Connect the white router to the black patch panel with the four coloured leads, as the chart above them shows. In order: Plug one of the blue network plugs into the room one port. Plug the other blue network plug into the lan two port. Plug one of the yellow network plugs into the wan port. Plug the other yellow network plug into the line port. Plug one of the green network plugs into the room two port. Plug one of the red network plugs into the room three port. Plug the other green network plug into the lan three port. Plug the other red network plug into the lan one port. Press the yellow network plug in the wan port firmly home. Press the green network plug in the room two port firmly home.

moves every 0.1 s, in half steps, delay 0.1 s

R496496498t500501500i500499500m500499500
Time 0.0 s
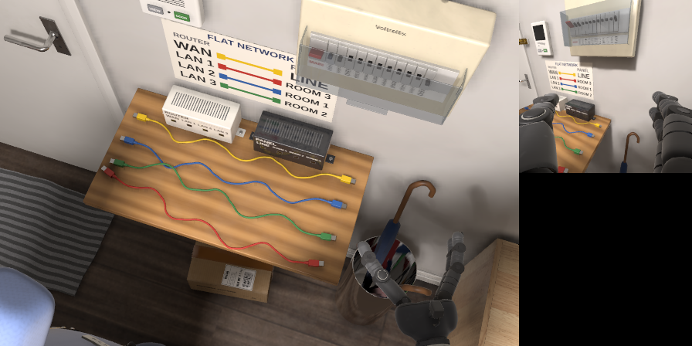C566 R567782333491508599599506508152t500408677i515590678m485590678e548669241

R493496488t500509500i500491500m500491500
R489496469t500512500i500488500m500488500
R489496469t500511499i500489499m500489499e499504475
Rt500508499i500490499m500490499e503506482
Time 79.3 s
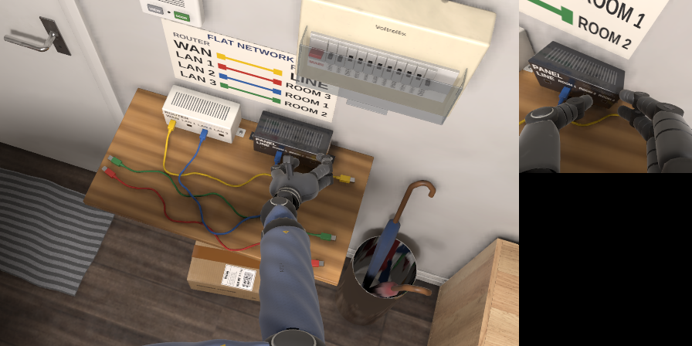C566 R523837402529562573595473485044t500466677i515533678m485532678e502700265

R509492493
R505492494e499522483
R502494496
R504496495498502501500e501568439
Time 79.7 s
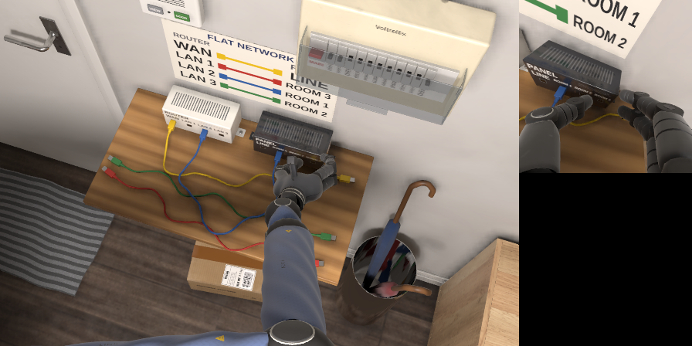C566 R525837402529562573595473485044t500466677i515533678m485532678e502697268

R504496495e499568437
R511496489e499558443
R513490487e499540456
R511486489
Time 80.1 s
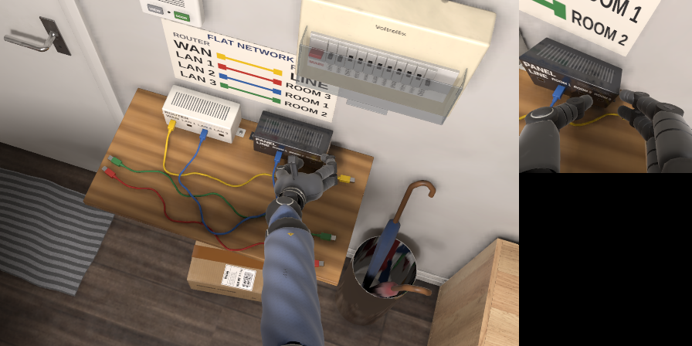C566 R526839402529563572595473485044t500466677i515533678m485532678e502705261

R504486495501500502500
R502488499
R502492496
R502494496e500496510
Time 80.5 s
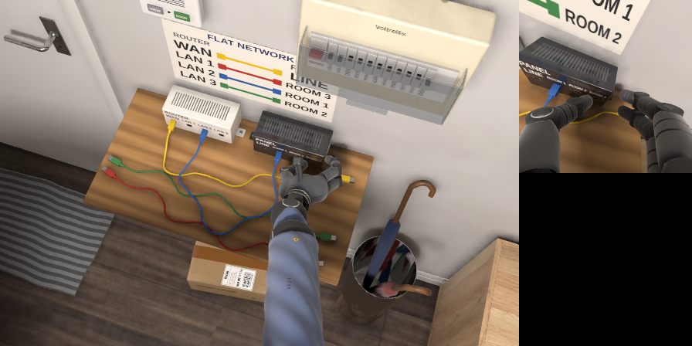C566 R528838401529563572595474485044t500466677i515533678m485532678e502708256

R502494493
R502492493498500501500
R502492493
R514496492e499508498
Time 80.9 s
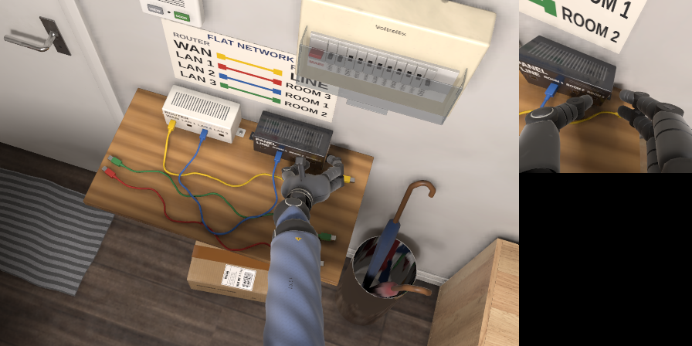C566 R529838401528564572595474485044t500466677i515533678m485532678e502709256

R537504486498502504500e498518497
R556510484495502506500e495534491
R557514486495502506500e491560479
R548518490496502505500e485584471
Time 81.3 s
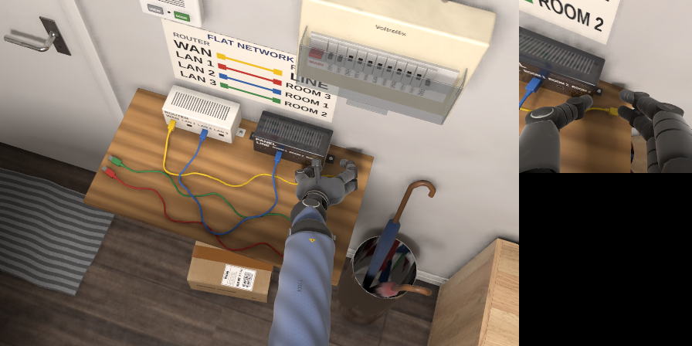C566 R540842399527567570596478484044t500466677i515533678m485532678e501715253

R541518494495502504500e482586476
R530518497e483580491
R518518501498500501500e482570496
R508512501e484560499
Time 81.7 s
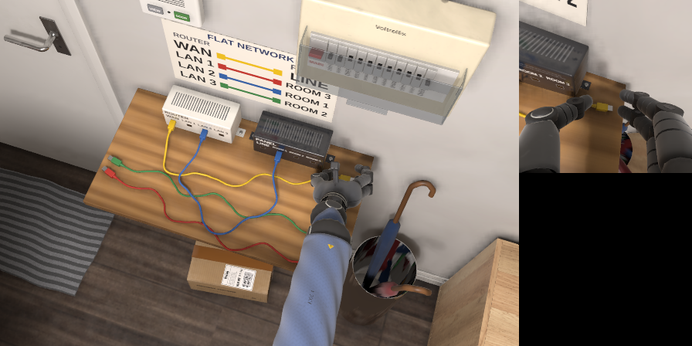C566 R547846399526569568597479484044t500466677i515533678m485532678e499727250

R502504499e488546497
Re490532497
R498496497
hold
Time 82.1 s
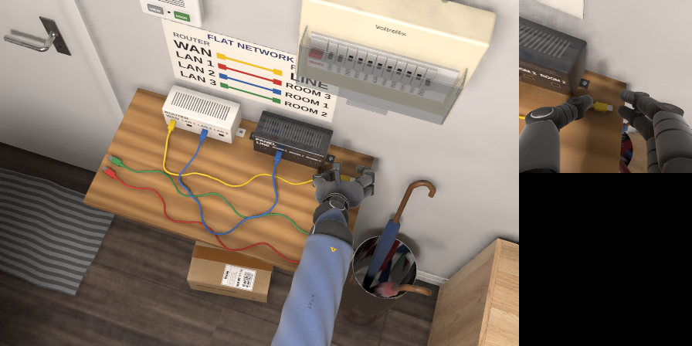C566 R548848400525569568597480485044t500466677i515533678m485532678e496734249

hold
hold
R510498513e487544513
R518504527503500500500e478572520
R514508527e480564526
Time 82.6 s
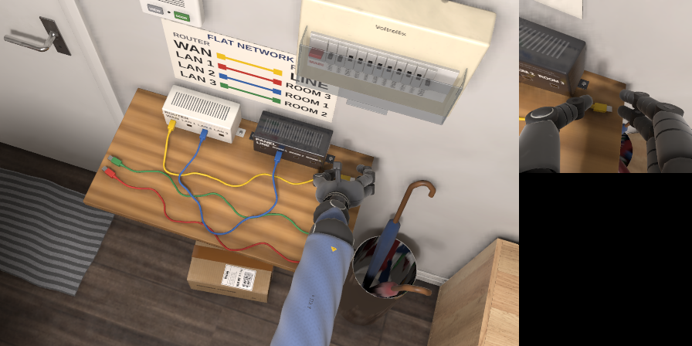C566 R550849402525569568597480484044t500466677i515533678m485532678e494741250

R508510517
R503514508
R499518498
R496514498
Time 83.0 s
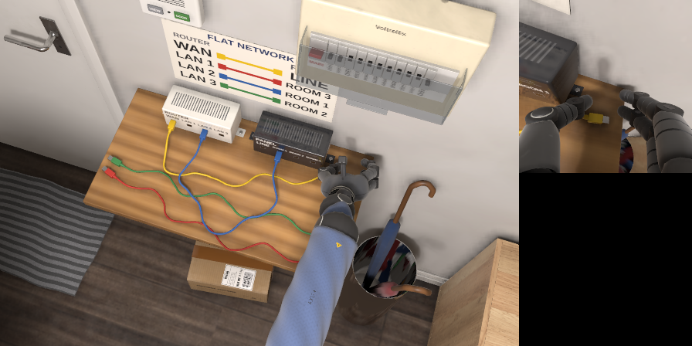C566 R552852406525568569597480484044t500466677i515533678m485532678e492746253

R496510495499500498500
R493500488498494494500
R488496474496488488500
R473494462494484482500t500499500
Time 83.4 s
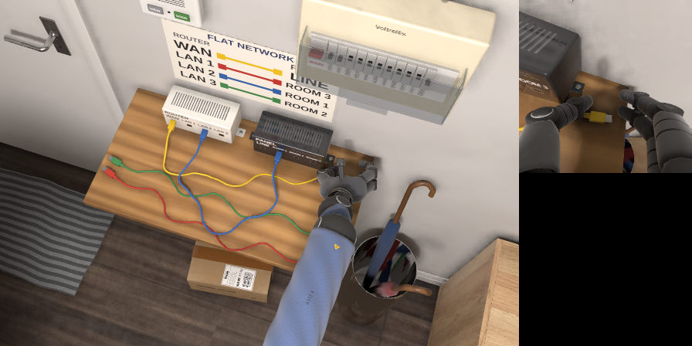C566 R551855405525568569597478486043t500467677i515533678m485532678e492748253

R459494456491482479500t500498500e514454476
R450494455494488482500e511462471
R447496455495498486500t500497501e496502455
R446498453495506491500t500497501e478540436
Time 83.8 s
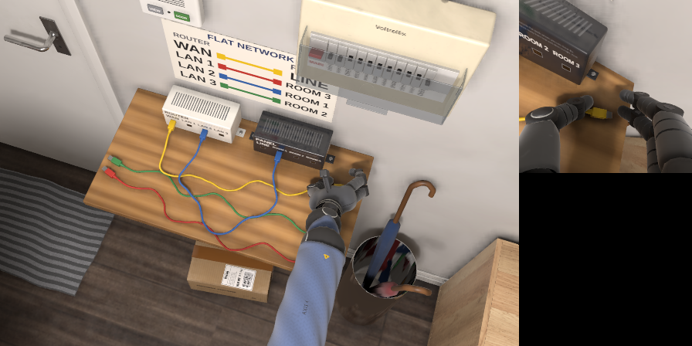C566 R542854396527568568593464498042t500468676i515533678m485532678e495738244

R447498448496518495500t500496501e469558430
R450498442499526498500e471548439
R458498449500528500500t500495501e477536457
R469496463500526500500e484526472
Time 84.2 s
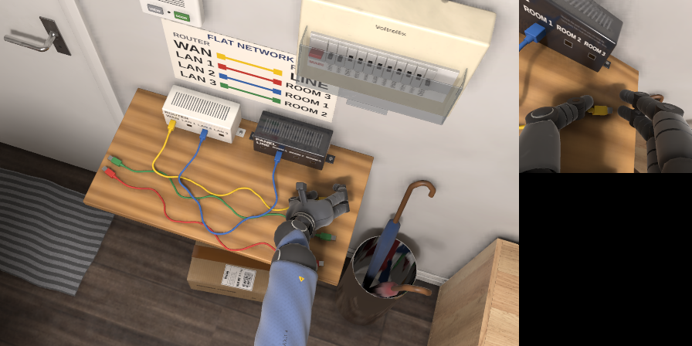C566 R533853387537568563592462488043t500467676i515533678m485532678e490745232

R483484481e493510488
R494472492499508498500t500504500i500495500m500495500e499498496
R499472498503518498500e495514504
R497482502505530496500t500506499m500495500e483542508
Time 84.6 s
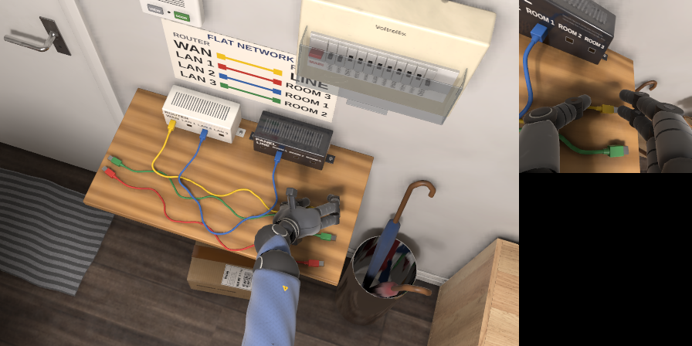C566 R530850381546568557589461474042t500466677i515531678m485530678e488748228

R500488503505534496500t500502500i500499500m500499500e466574509
R501490504505534496500t500509498i500494499m500494499e457590510
R501494504506536495500t500503500i500499500m500499500e460582521
R504496505506536495500t500507498i500494499m500494499e462576529
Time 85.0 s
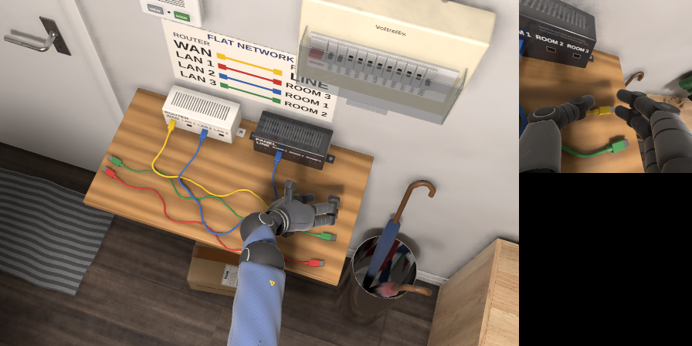C566 R531848382559565548580461455034t500471676i515527678m485527678e482761229

R504496505505536496500t500498501i500501501m500502501e461572535
R502500506506536498500
R505498506506536495500m500503500
R506498505506536495500m500501500
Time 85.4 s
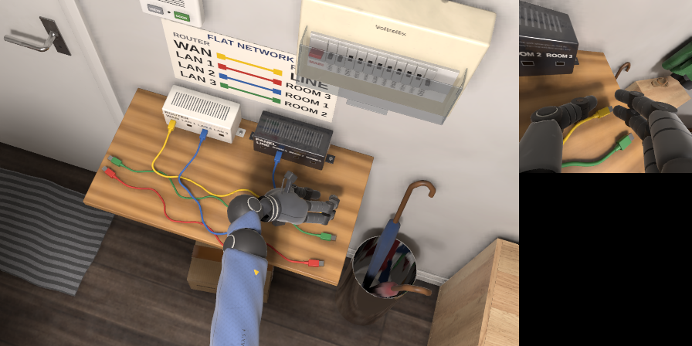C566 R532848383571562533564462433029t500474676i515525678m485525678e475775236

R506498505506534495500
R505498506505534496500
R505498506505536496500e492518572
R505500506505536496500t500505500i500494500m500495500e492516572
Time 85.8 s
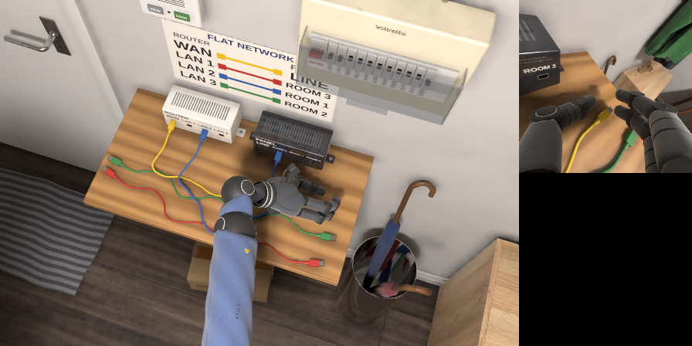C566 R534848385580559513540464416031t500472677i515526678m485526678e474779252

R505500506505536496500e496508574
R506498505505534496500t500505500i500494500m500495500e495504572
R504498505505530496500t500504499i500497499m500497499e489508564
R502496503503524498500t500511496i500491497m500491497
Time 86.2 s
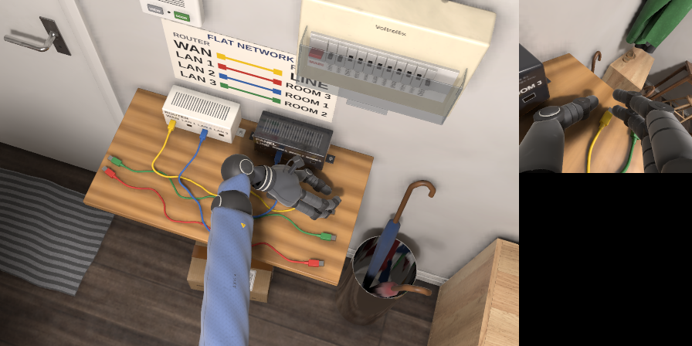C566 R536849385582557496519467407022t500477677i515521678m485522678e475779263

R500498500502516499500t500504499i500496499m500497499
R500496500502510499500t500507497i500494498m500494498
Rt500495503i500504502m500503502
R499496498500502500500t500495502
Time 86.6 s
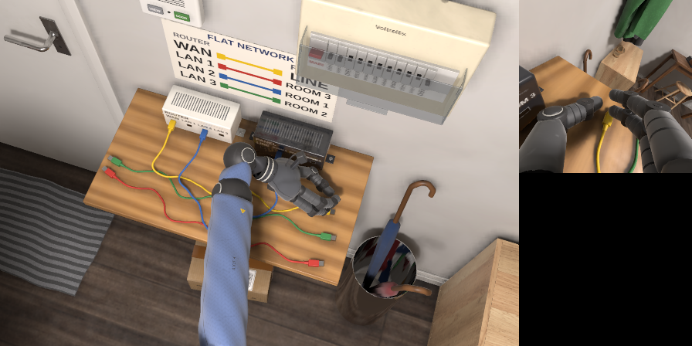C566 R537850386582556486505469405009t500484674i515515677m485516676e474779271

hold
hold
Ri500501500
hold
R495496494502502499500
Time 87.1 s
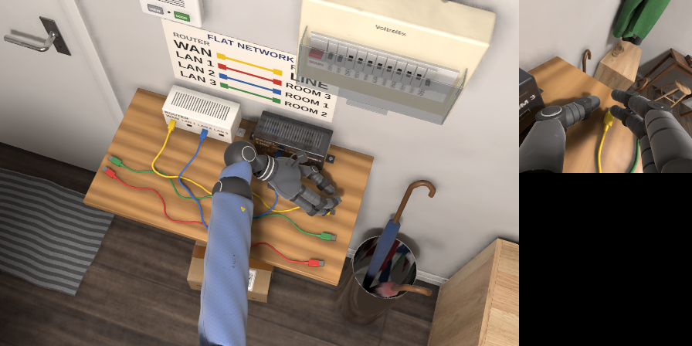C566 R537850386582556485505469405017t500479676i515519678m485519678e474779272

R481500479502508499500
R471506469500512500500
R478510479500508500500
R494512492
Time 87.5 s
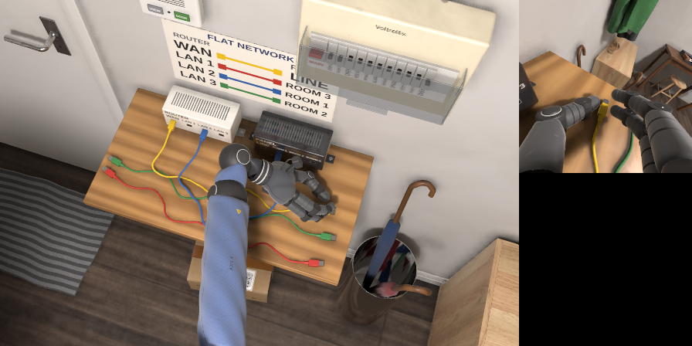C566 R533851382581556481499469405017t500479676i515519678m485519678e474779271

R499516498500502500500
R497516500e483518518
R497510500e485516517
R499504498
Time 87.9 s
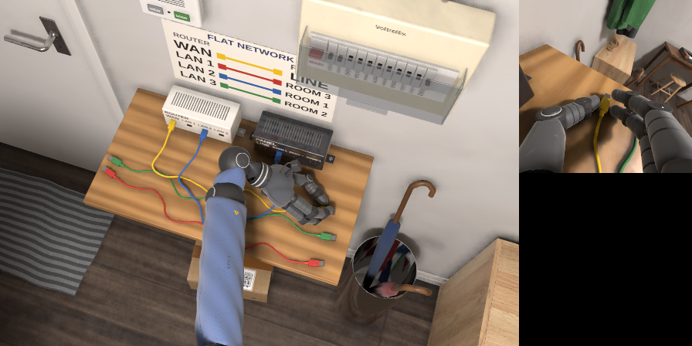C566 R533855382580556480498469405017t500479676i515519678m485519678e472780272

R499502496
hold
Rt500498501
hold
Rt500503501i500494500m500495500
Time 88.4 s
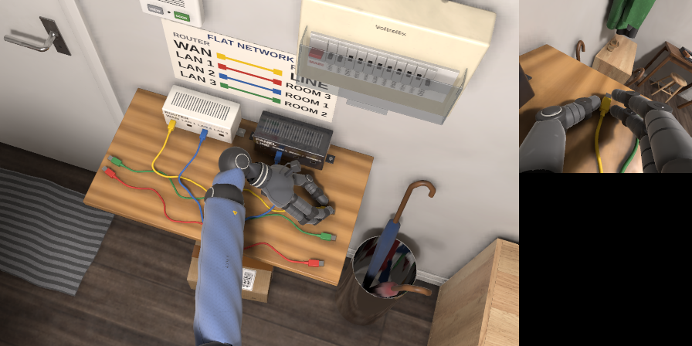C566 R533855382581556481498470405017t500480676i515519678m485519678e472781273

hold
Rt500504501i500494500m500494500
Rt500505500i500494500m500494500
Rt500506500i500494500m500494500
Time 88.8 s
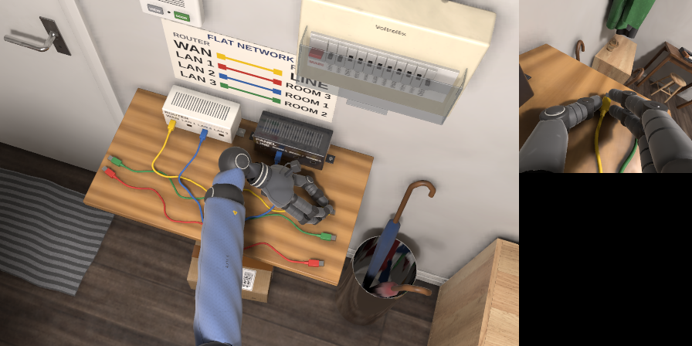C566 R533855382581556480498469405009t500483677i515513678m485517679e472780273

Rt500501499i500494499m500498499
Rt500504498i500498499m500494498
Rt500508496i500496497m500490496
Rt500513494i500493496m500486495
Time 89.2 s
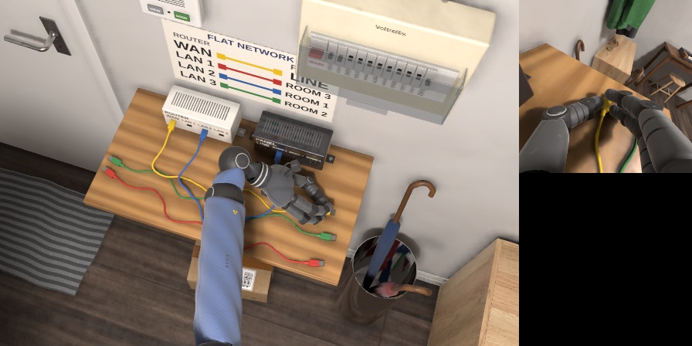C566 R533855382581556480498469405004t500486676i515508678m485517679e472781274

hold
R499498498
R499488498t500509496
R499474496502496499500
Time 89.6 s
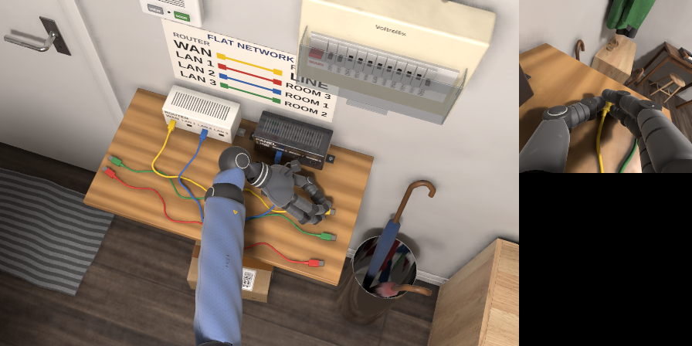C566 R533855382581556480498469405000t500489675i515503675m485517679e472780274

R498458491502486499500t500507497i500499500
R496454488500478500500t500503499i500503501m500489496
R495468491500484500500t500502500m500490497
R498486497t500504499
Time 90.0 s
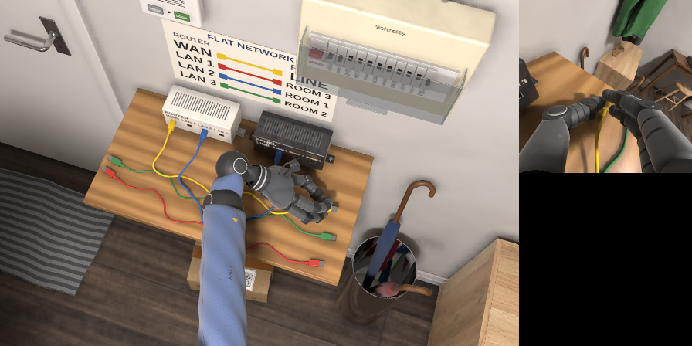C566 R533848381582556489509469405000t500488676i515504675m485517679e475777266

Rt500504499i500502501m500491497
Rm500492497
hold
hold
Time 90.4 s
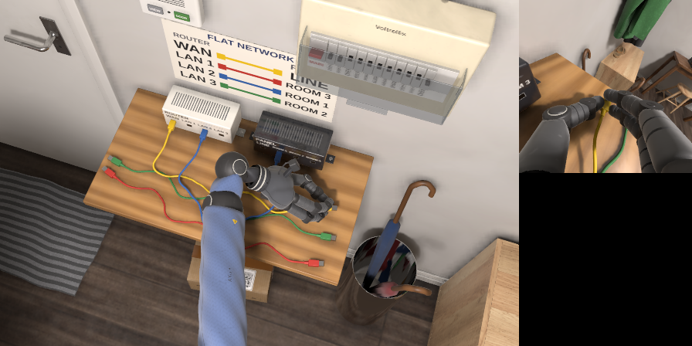C566 R533848381582556490509469405002t500487677i515506676m485516679e476777265

R494490489500494500500
R490482480499484498500
R485474471499476498500
R477468467499470498500t500505498i500499500
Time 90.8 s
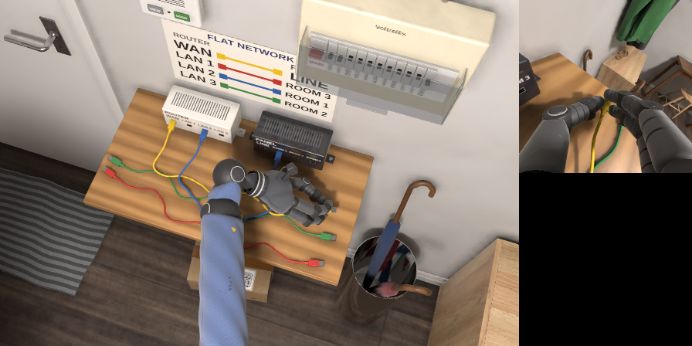C566 R531845377583556498519468407002t500487677i515506676m485516679e477774256

R470466468496468498500t500506497m500491496e496498417
R464466473495466496500t500507497i500498499m500490496
R460470481498464497500t500509497i500497499m500489496
R455474487498464497500t500509496i500497498m500488495
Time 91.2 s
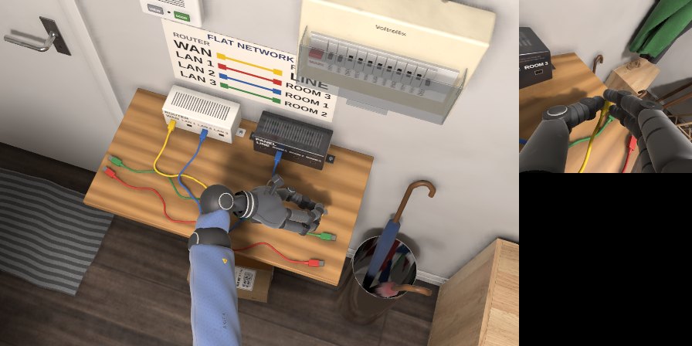C566 R524839373582555516540466415001t500487676i515505676m485516679e478772242

R451478492498464497500t500511495i500497498m500487495
R450480501498464497500i500497498m500486494e477508434
R451486505498464497500m500485494e476508440
R450490511498464497500e477508447
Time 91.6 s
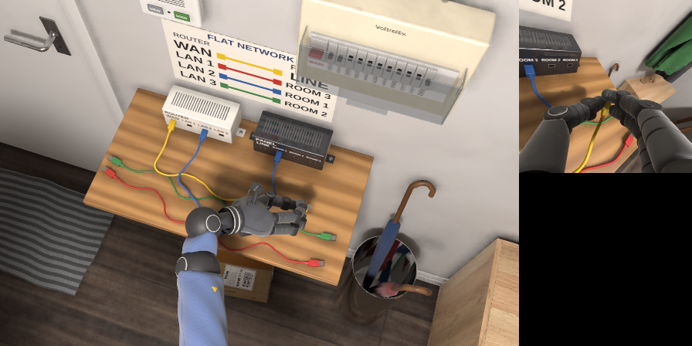C566 R512834373574555539563463432000t500488676i515502674m485516679e475771223

R451494518499464498500e479508453
R453498521497464500500e486500463
R456500524497464500500e495492471
R458504527497464500500e504486482
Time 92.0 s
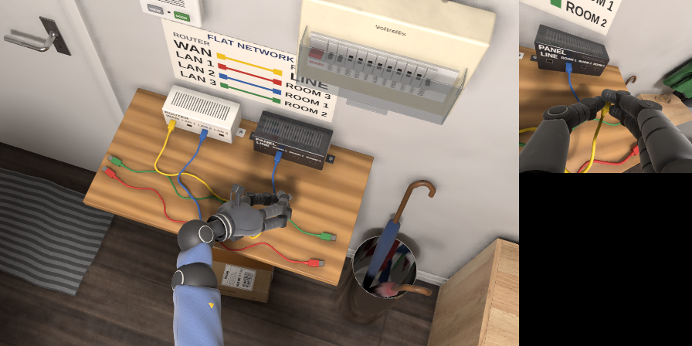C566 R503834378564555554576461449000t500488676i515502674m485516679e473770217

R462508532497462500500e511480494
R467510536497462500500e518472504
R469512539497464500500e523470513
R473514541497464500500e527468522
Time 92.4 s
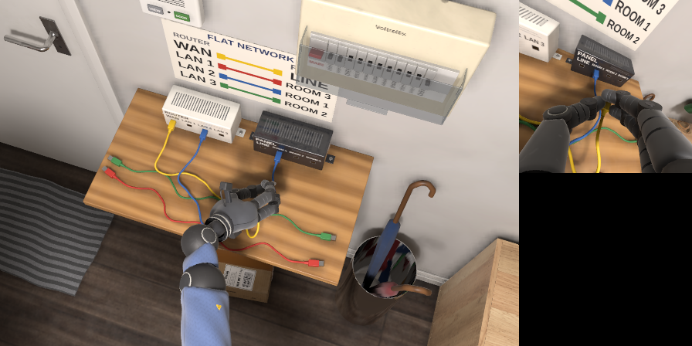C566 R495836385548556568587458472000t500488676i515502674m485516679e475766216

R477518546497466500500e526476533
R482526555497472500500e520494548
R487530561498482501500e508514557
R492528559e498528557
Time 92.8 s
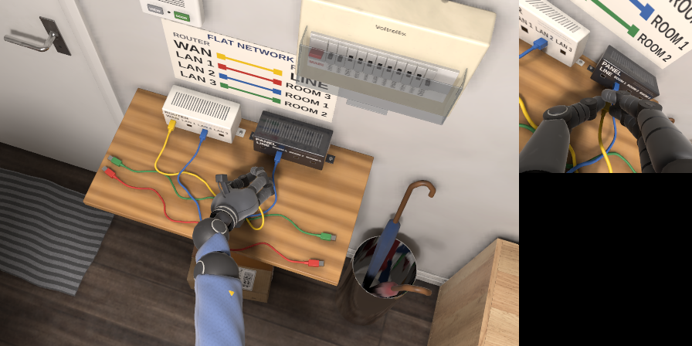C566 R490842397533557576590457493000t500488676i515502674m485516679e480762223

R498522547e494528545
R500516530e493522531
R501506514
R498502504t500508497i500499500
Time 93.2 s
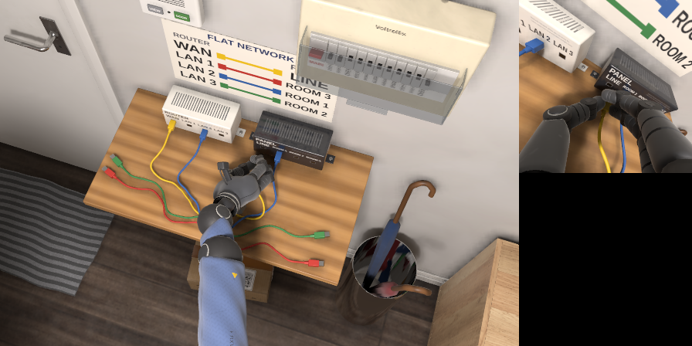C566 R490847406531557576590458495000t500488676i515502674m485516679e479767233

Rt500504499i500502502m500489496
Rt500502499i500503502m500490496
Rt500503499
hold
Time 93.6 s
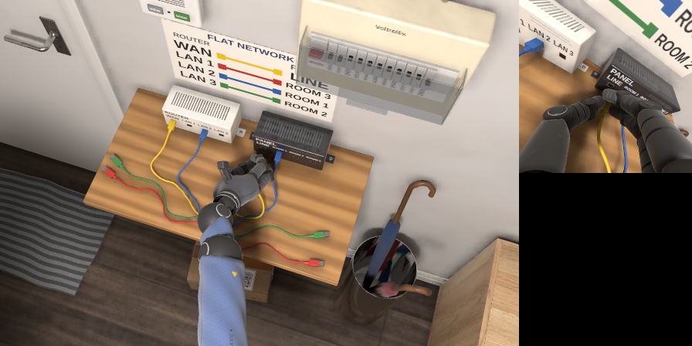C566 R490848407531557576591458495001t500487676i515504676m485516679e479768234

R499496498m500491497
hold
hold
hold
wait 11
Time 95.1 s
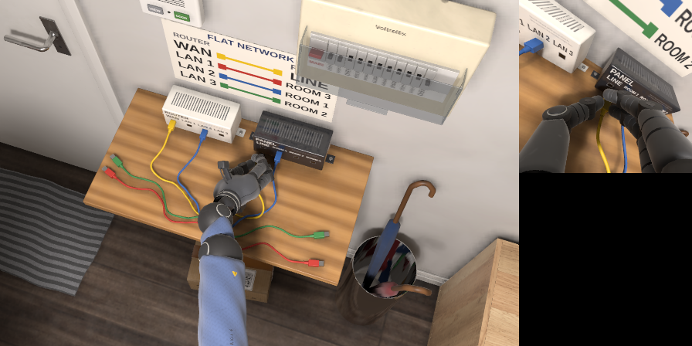C566 R490848407531557576591458495002t500486677i515505676m485516678e479768234

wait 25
R500496510499500506500
R503496520500498510500
R504496522501498507500t500506498
R502494516t500505498
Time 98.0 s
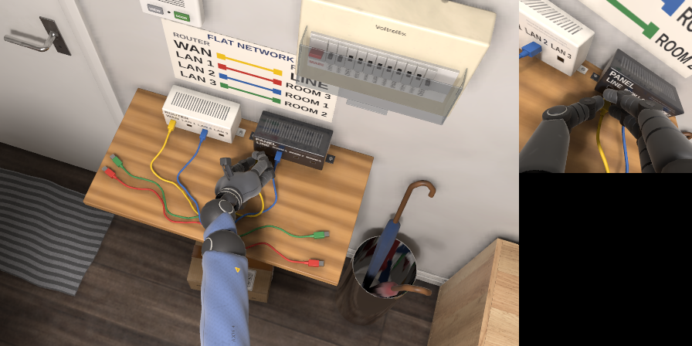C566 R491848409529558576592461495002t500486677i515505676m485516678e479769236

R503496510
R501496507
R501494507e503500513
R501494507e503498513
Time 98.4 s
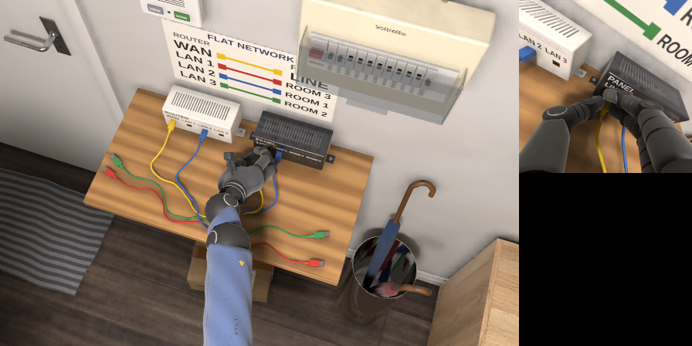C566 R492848412528559576593462495002t500486677i515505676m485516679e479770238

hold
hold
Rt500506498m500490497
Rt500505498m500491497
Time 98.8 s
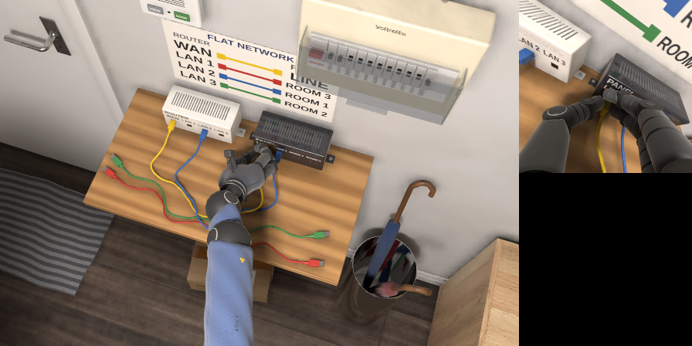C566 R492847413528559576593462495001t500486677i515505676m485516679e479769239

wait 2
Rt500508497i500498499m500489496
R498498501t500512495i500496498m500486494
R500498503
R501498504t500514493i500495497m500484493
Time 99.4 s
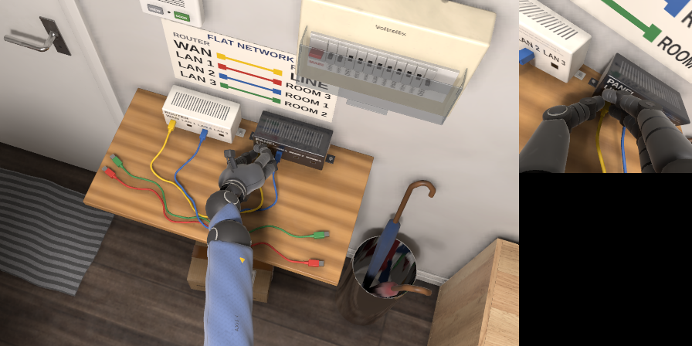C566 R492848414528559576593462495000t500487676i515503675m485515678e479770240

R502498509507500499500t500516492i500494497m500481492
R503500513515500496500t500518491i500492496m500479491
R505500516525500490500t500520490i500491496m500477490
R505500516533500490500t500523489i500490495m500475489
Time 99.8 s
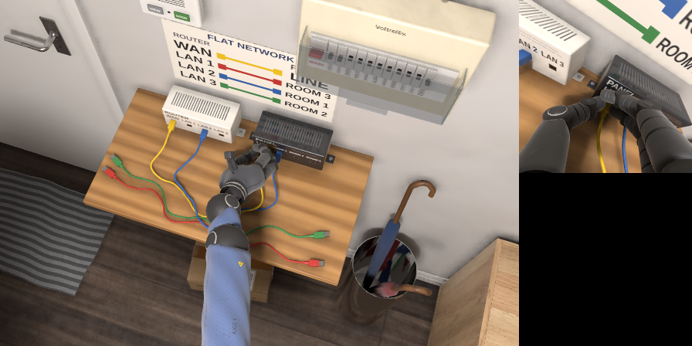C566 R492848415528553580592461493000t500489675i515500674m485516678e477772239

R503500513524502492500t500524488i500490495m500474488e470542498
R502498509e488518504
R499496498504500499500t500523488
R496496488
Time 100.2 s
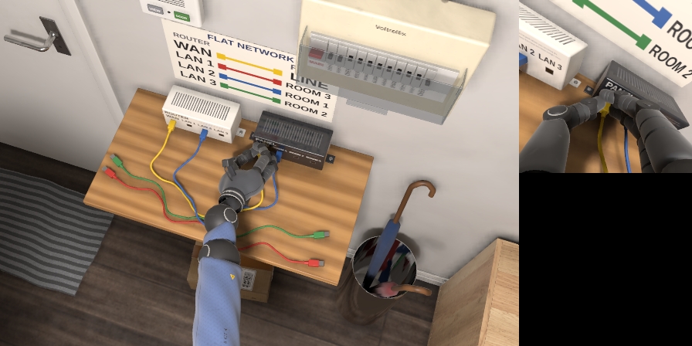C566 R493848416531542585590458487000t500489675i515499673m485515678e472779237

R496496488t500522489i500492496m500475489
Rt500517492i500496498m500479491
R495494491t500519491i500494497m500476490
R495494491t500522488i500492495m500474488
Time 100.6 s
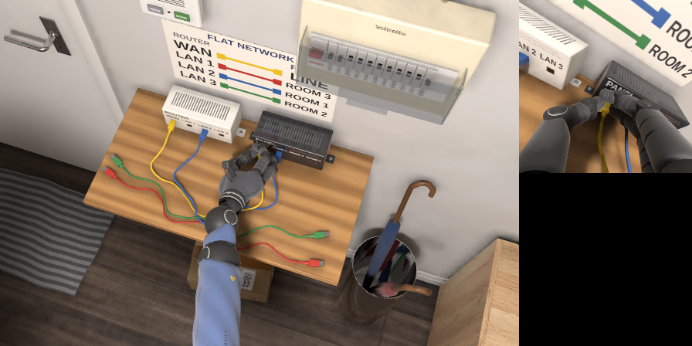C566 R493848415531541586590459487000t500488676i515499674m485516678e472779236

Rt500518491i500493496m500479491
Rt500506498i500498499m500493498
R497496492t500499500i500501500m500501500
R496496495t500498500i500502500m500502499
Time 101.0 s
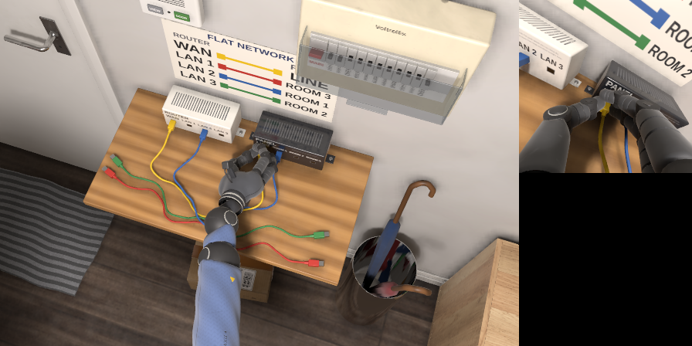C566 R492848415531541586590459487000t500488676i515499674m485517679e472779235

R498496497t500497499i500503500m500503499
R499496498t500496499i500505500m500503499
R500494500t500497500
R498480491t500495501i500512503
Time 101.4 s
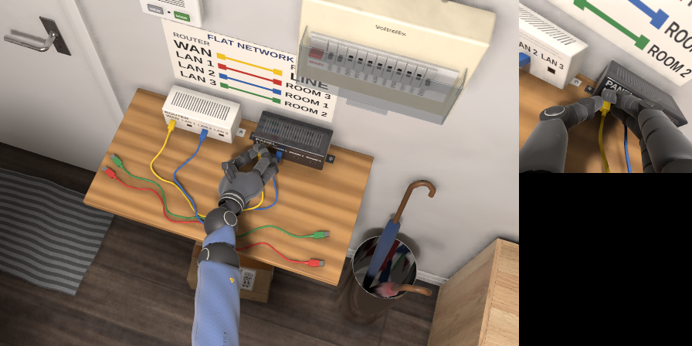C566 R492848415531541586590459487005t500484675i515503674m485520678e472779235

R500464477t500496501i500513504m500499500
R504454459500502500500i500512504e519462465
R511450446500508500500i500507502e517460457
R516458445500518503500t500499500i500504501e501482459
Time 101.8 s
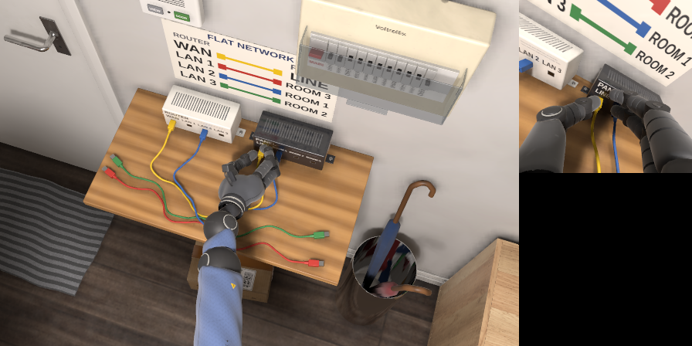C566 R493841409532541585590459486016t500480676i515516678m485520678e474774230

R518470448499528506500e484510467
R522478450499534506500e475526474
R524482449498536504500e471530479
R526488449498536504500e469532483
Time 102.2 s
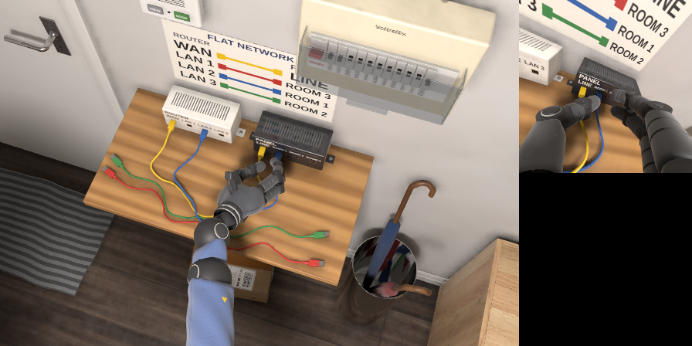C566 R499835396549544575586462465017t500479676i515519678m485520678e471775221

R528490451501536504500e470534490
R528496451501536504500e472536496
R529498450498536504500e474534502
R530502451498536504500e477530510
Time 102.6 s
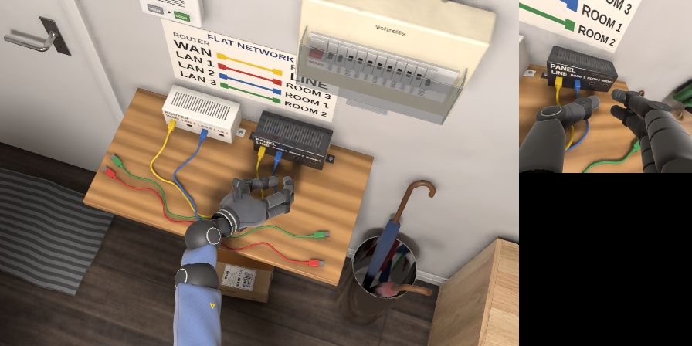C566 R506834386563546562577465447018t500479676i515519678m485520678e467779218

R532506453498536504500e482526516
R532510453496536505500e490522523
R534510456499538506500e499516531
R535516457499538506500e505510539
